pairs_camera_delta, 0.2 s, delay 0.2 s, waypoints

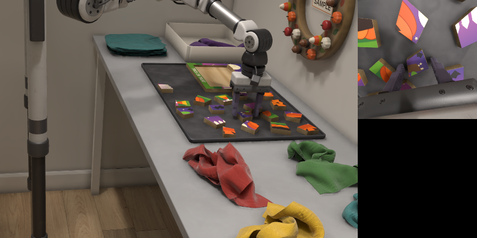R 201 -22 1669, -11 91 41, -97 -2 -22, 58. Base. Camera 663, 11 -91 -41

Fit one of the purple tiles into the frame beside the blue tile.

position x=+0 y=+0 z=+0 rotation rx=-0.4 ry=+0.6 rz=-0.1 grip=-20 | base forward=-1 left=+0 turn_left=+0.0
